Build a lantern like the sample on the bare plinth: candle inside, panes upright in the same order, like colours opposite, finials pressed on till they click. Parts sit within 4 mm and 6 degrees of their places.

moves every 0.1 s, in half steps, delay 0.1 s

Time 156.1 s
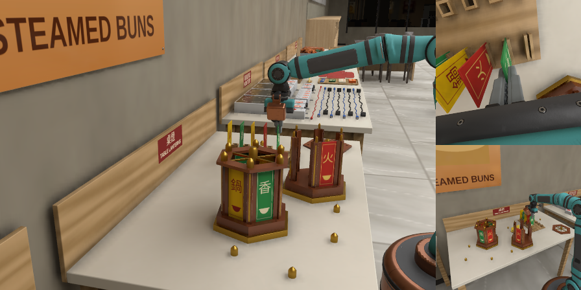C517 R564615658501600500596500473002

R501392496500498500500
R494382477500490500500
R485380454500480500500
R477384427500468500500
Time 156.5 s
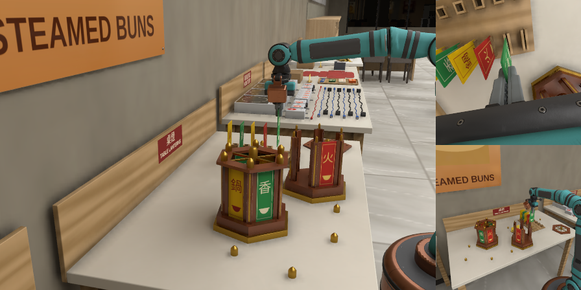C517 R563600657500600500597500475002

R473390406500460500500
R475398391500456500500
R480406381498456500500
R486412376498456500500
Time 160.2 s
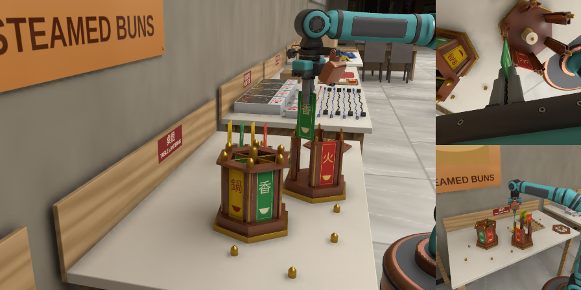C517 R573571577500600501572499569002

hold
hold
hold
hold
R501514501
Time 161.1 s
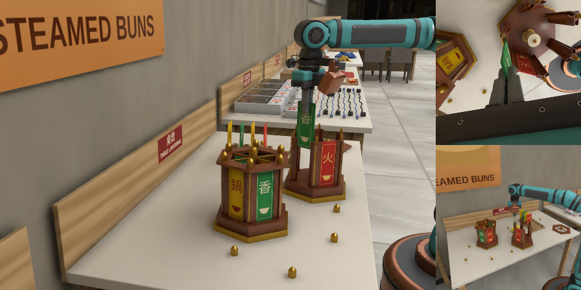C517 R573578577500600501572499569002

R504592501
R504592501
R504586501
R504574501
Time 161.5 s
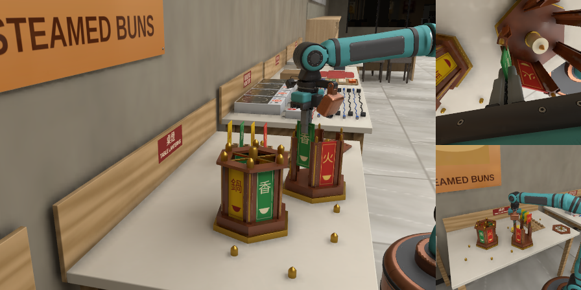C517 R573594577500600501572499569002

R501560501
R501546501
R501532501
R504518501
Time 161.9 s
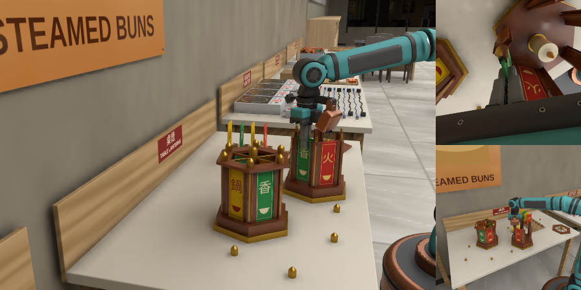C517 R573607577500600501572499569002

R503506500499500501514
hold
R501498501
hold
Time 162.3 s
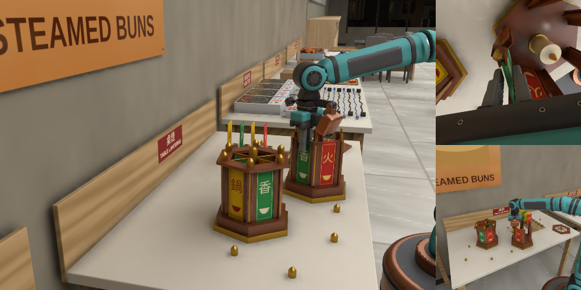C517 R573609577500600500572500569016

R503492503
R503472500
R501446501
R500420508500502500500
R498410523500506500500
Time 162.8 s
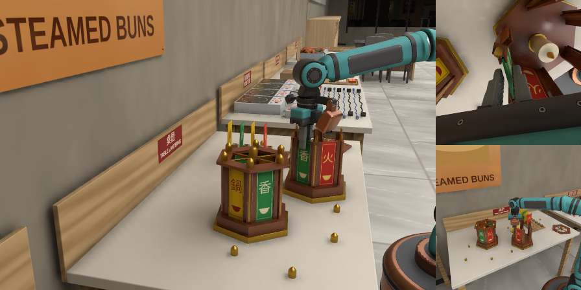C517 R573607577500600500572500569016

R490418551500518500500
R483434583500530500509
R473460618500542500500
R467478640500550500500
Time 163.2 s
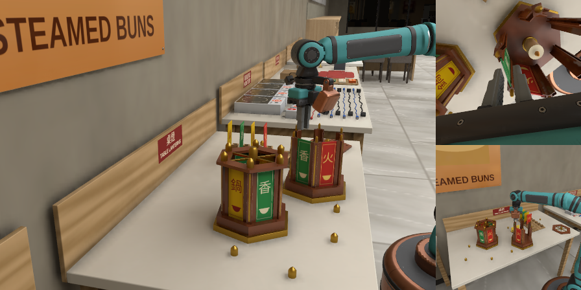C517 R572593582500600500576500565016

R464496653500554500500
R464508657500556500500
R465516656502556501500
R465522656502556501500
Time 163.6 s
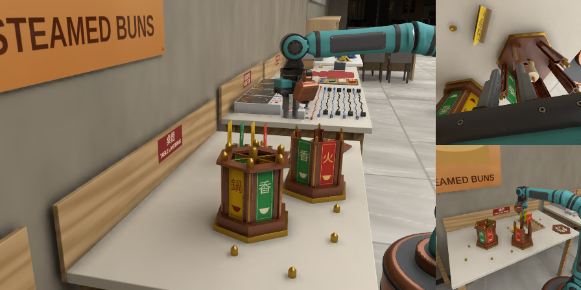C517 R565589610500600499594500535025

R463526656502556501500
R462530654502556500500
R465532647502554500500
R470534635502550500500
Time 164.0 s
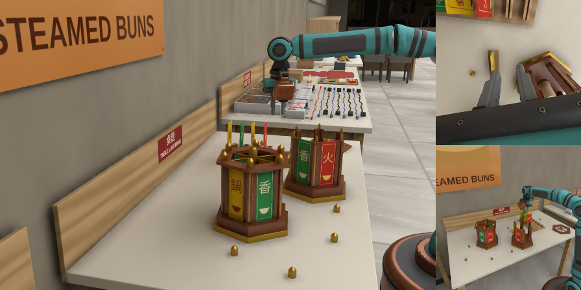C517 R559593633500600499600500506025

R475536614502538500500
R480538590502528500500
R487540556
R494538528
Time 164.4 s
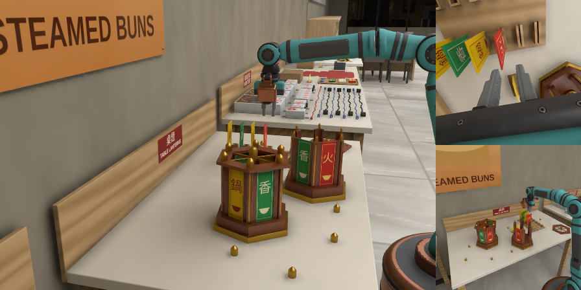C517 R553600658500600499597499477025

R498526509
hold
hold
hold
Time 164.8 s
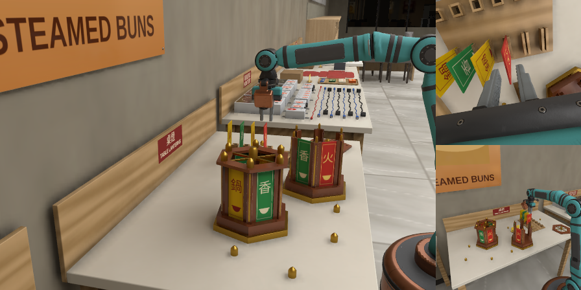C517 R552606662500600500597500474025

hold
hold
R501498498
R501498496
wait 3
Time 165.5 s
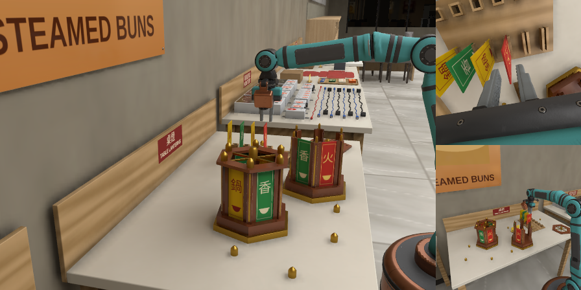C517 R552606661500600500597500474025

R504508499500502500500
R504520499
R504534499
R502540499500502500500
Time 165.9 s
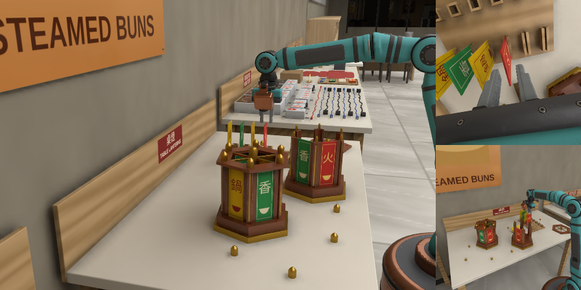C517 R552608661500600500596500473025

R502540499
R502536499
R502526499
R502518499
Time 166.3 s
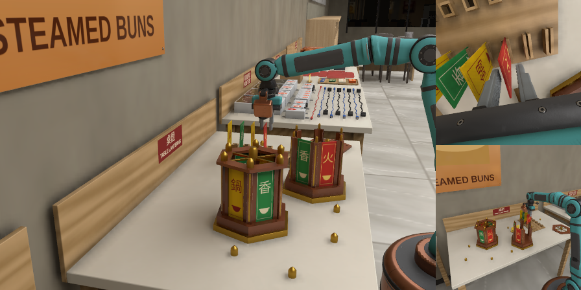C517 R552615661501600500596499472025

R502510499
hold
hold
R502498499501500502475
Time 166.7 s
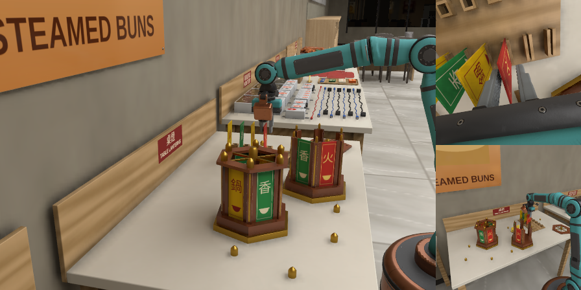C517 R552617661501600500596499472025

hold
hold
R502496499500500500500
hold
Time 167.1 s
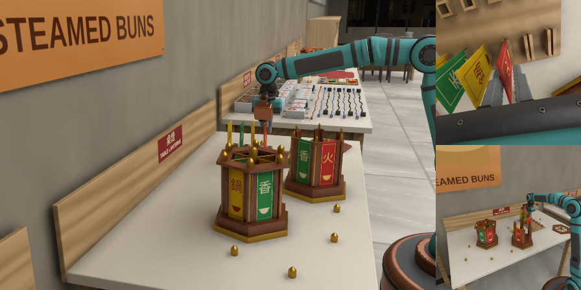C517 R552617661500600500596500472006

hold
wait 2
R501472498
R501444498
R501408498
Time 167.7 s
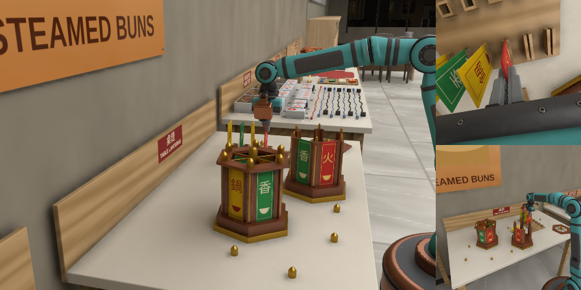C517 R552617661500600500596500472002

R506390492500504500500
R517382472500518500500
R530384447500536500500
R546390420500552500500
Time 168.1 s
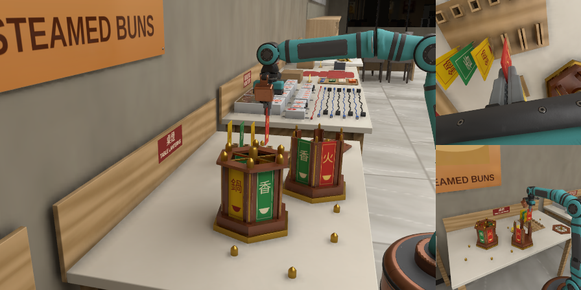C517 R553597659500600500594500467002

R557396400500562500500
R565402388500568500500
R568408382500570500500
R568414379499570498500
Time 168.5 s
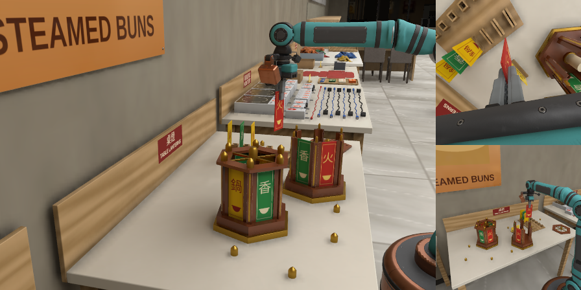C517 R563579641500600501575501434002

R568418381497568500500
R565426387497564500500
R560436396499558502500
R552452412500546500500
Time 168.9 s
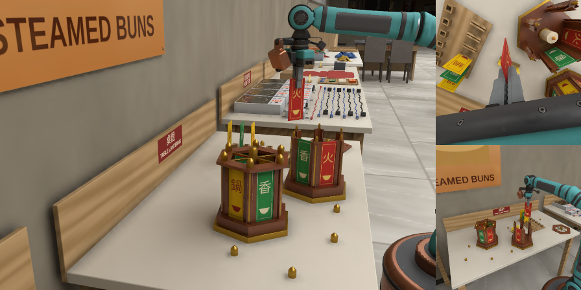C517 R573567623500600500547500412002

R541470429500532500500
R530494451498520499500
R519512470
R509514488
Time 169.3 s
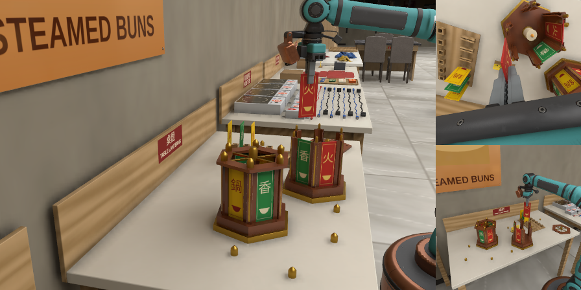C517 R581561609500600500525500403002

hold
hold
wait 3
R504512501
R504524501
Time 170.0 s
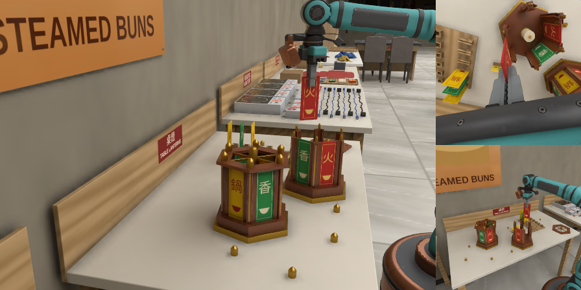C517 R581563608500600500524500403002

R504534501
R502534500
R502530500
R502524500
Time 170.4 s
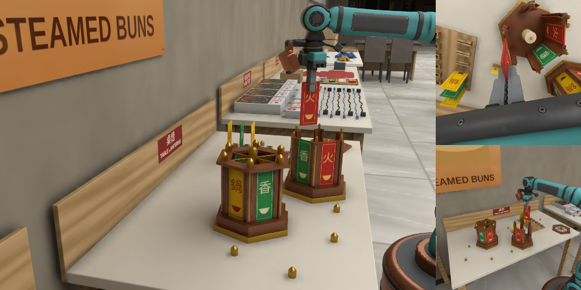C517 R582567608500600500524500403002

R502518500
R502516500
R502510500
hold
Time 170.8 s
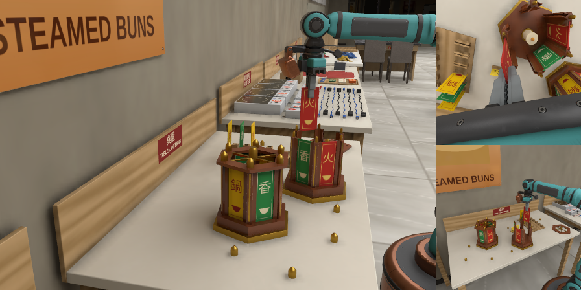C517 R582572608500600500524500403002

hold
hold
R502514500
R502532500
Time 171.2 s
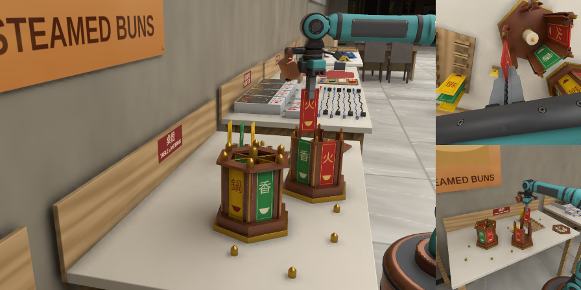C517 R582573608500600500524500403002

R504556501
R504572499
R504586499
R502594499
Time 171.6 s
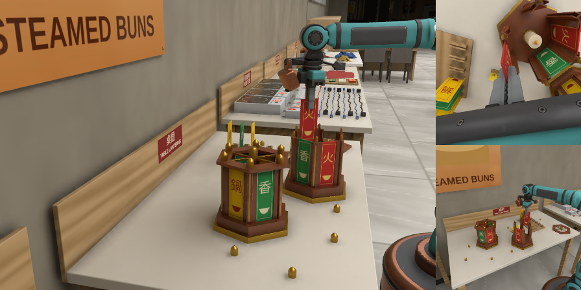C517 R582582608500600500524500403002

R502594500
R502586500
R502574500
R502560500
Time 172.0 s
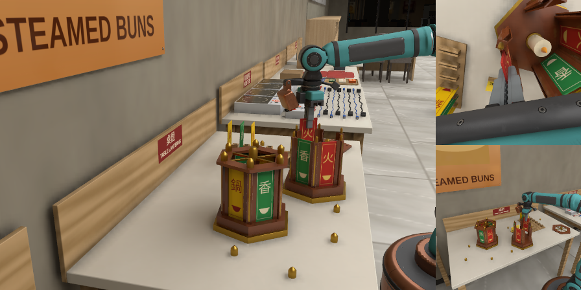C517 R582600608500600500524500403002

R502546500
R502532500
R502518500
R502506499500500500514
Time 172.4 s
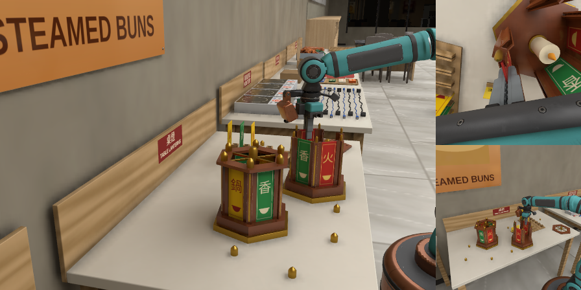C517 R582608608500600500524500403002

hold
hold
R502498500
R502494500
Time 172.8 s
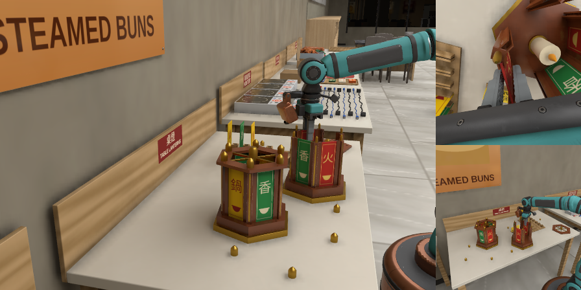C517 R582609608500600500524500403016

R502472500
R501448502
R498428508500498500500
R489422518500494500500
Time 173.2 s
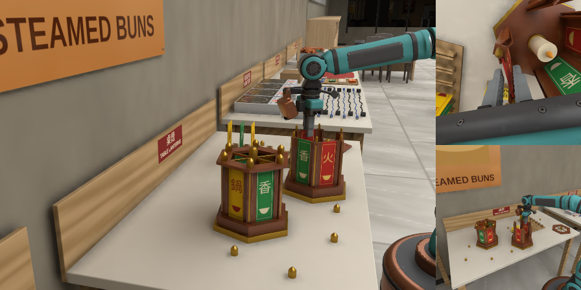C517 R582604608500600500524500403016

R471434540500480500500
R454452566500466500509
R432474595500450500500
R419488613500438500500
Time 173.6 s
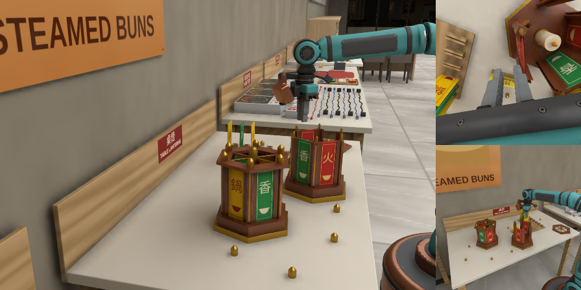C517 R576593616500600500537500407025

R411500624502432501500
R411508626502430501500
R411516625502430501500
R412520623500432500500
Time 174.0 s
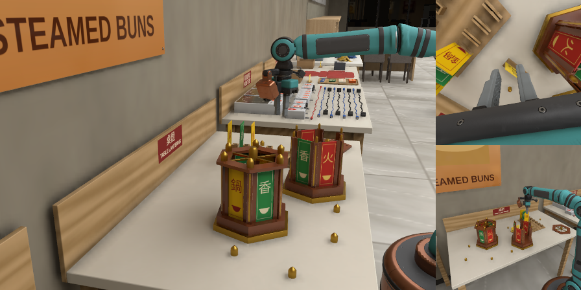C517 R560594637500600500571500430025

R416524617500436500500
R423526609501440502500
R436528590501452502500
R452532568503466501500
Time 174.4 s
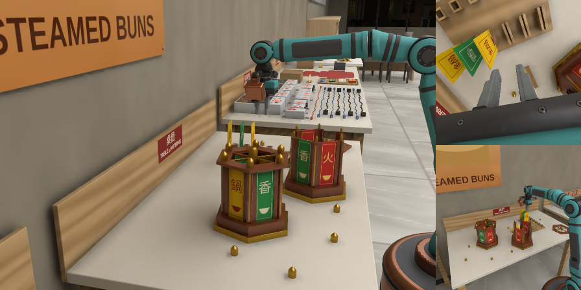C517 R545598657500600499592500462025

R473536542502480499500
R488536521
R497524505
hold
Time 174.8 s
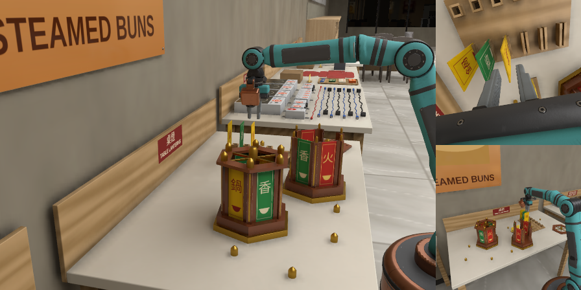C517 R540605665501600500596499473025

hold
hold
hold
R502508499
R501520498
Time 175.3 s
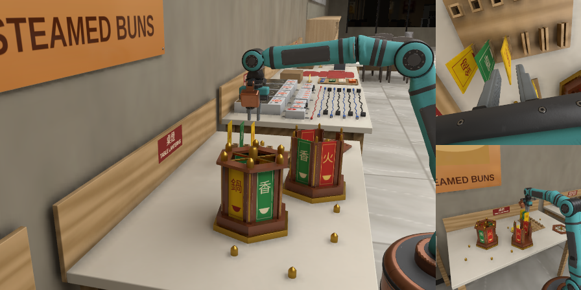C517 R540606665501600500596500473025

R501534498
R501538498
R502538499
R502534499
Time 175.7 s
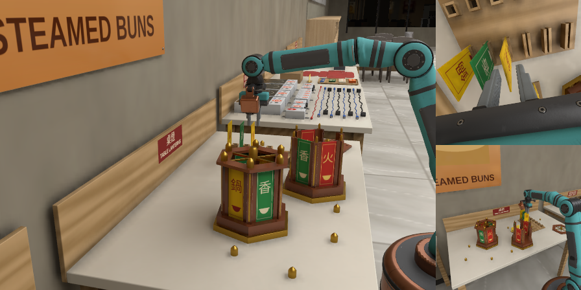C517 R540612665501600500596499473025

R502526499
R502520499
hold
hold
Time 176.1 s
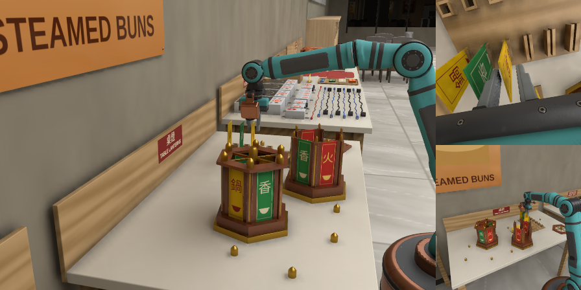C517 R540617665501600500596499473025

R502498499
R501498498501500502475
hold
hold
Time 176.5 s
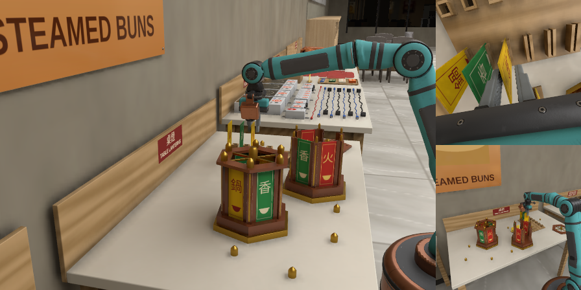C517 R540617665500600500596500473010

hold
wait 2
R502474499
R502446499
R502410499
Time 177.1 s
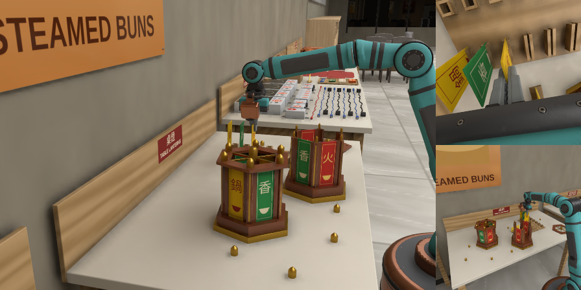C517 R540616665500600500596500473002

R505388496
R516374483
R530370465
R548376441
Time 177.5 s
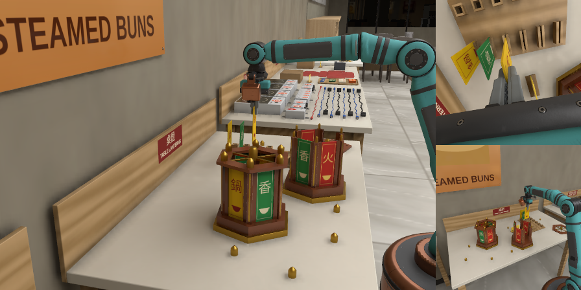C517 R541599664500600500596500473002

R562386425
R573400411
R579408403
R583418396
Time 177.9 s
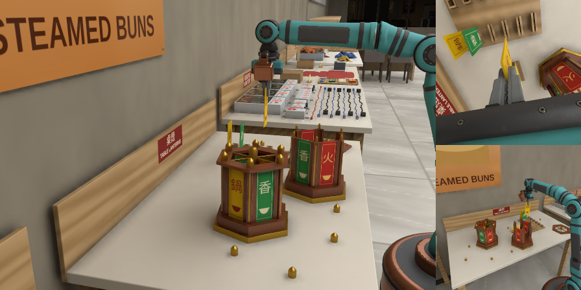C517 R552577650500600501596501473002

R585424395
R589430393498502499500
R588434391
R590438390
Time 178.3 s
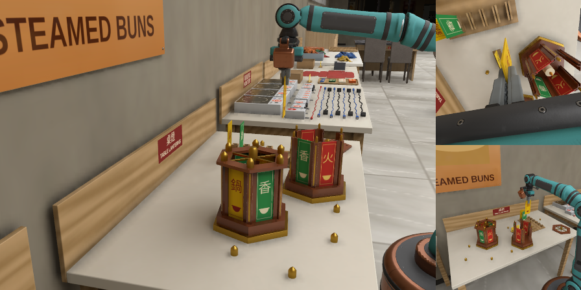C517 R567564631500600500596500473002

R591442389
R593448388
R594454386
R594464386
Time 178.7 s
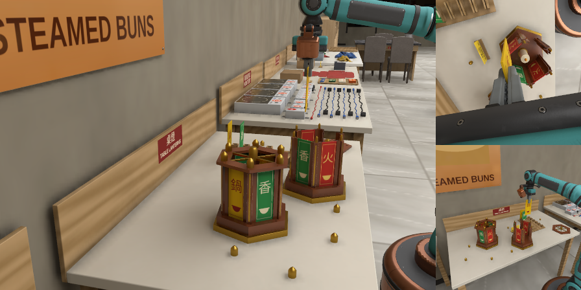C517 R580556614500600500596500472002

R592474386
R585494397
R572514411
R554538435
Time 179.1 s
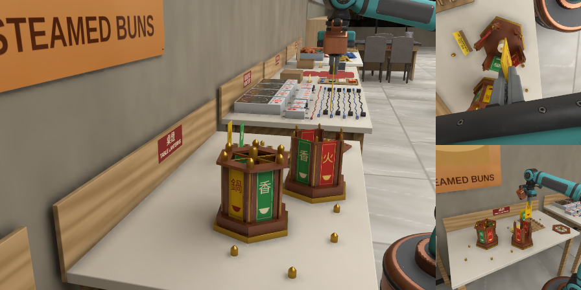C517 R598551592500600500596500473002

R535554457
R521556477
R509548489500500500500
R505528496
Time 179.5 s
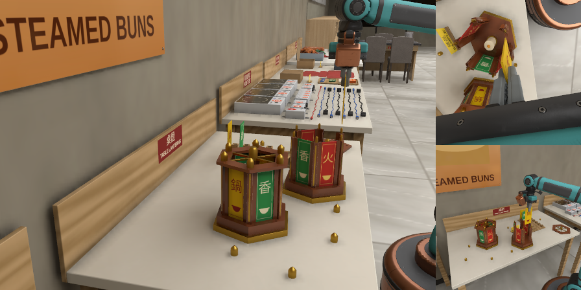C517 R604560585500600500596500472002

hold
R502500501
hold
hold
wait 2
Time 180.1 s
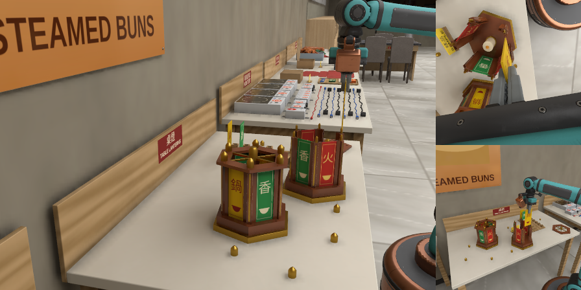C517 R604563585500600500596500473002

R502498501
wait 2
R504510501
R504524501
R502532501
R502532501
